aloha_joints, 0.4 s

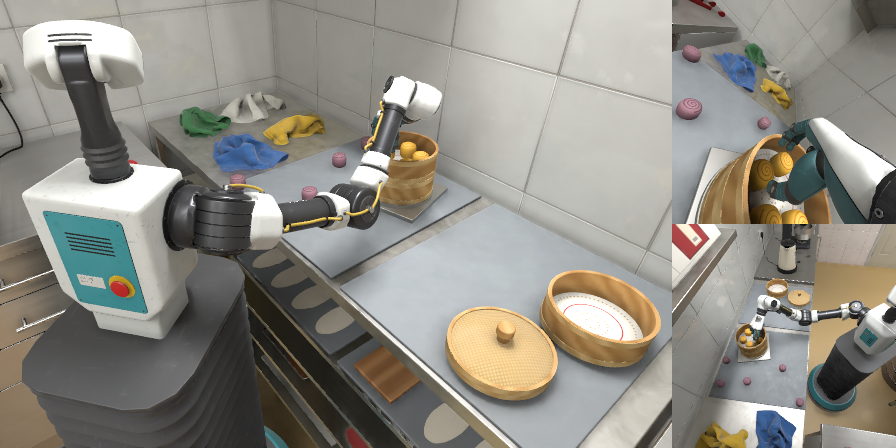R joints 63 33 72 58 -96 -42, 623 -397 204, 25 6 -97, 70 67 22, 53, tips 15 12 124, 24 80 125, 7 81 125, -10 40 66, -22 40 58. Torso joints 378. Base. Camera -572 -506 759, 80 17 -58, 21 -98 1
[1.097, 0.581, 1.251, 1.016, -1.679, -0.741, 0.55, 0.015, 0.012, 0.124, 0.024, 0.080, 0.125, 0.007, 0.081, 0.125, -0.010, 0.040, 0.066, -0.022, 0.040, 0.058, 0.378, 0.000, 0.000, 0.000]

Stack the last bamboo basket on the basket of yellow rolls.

[1.163, 0.571, 1.223, 0.994, -1.720, -0.734, 0.55, 0.015, 0.012, 0.124, 0.024, 0.080, 0.125, 0.007, 0.081, 0.125, -0.010, 0.040, 0.066, -0.021, 0.039, 0.059, 0.378, 0.000, 0.000, 0.000]
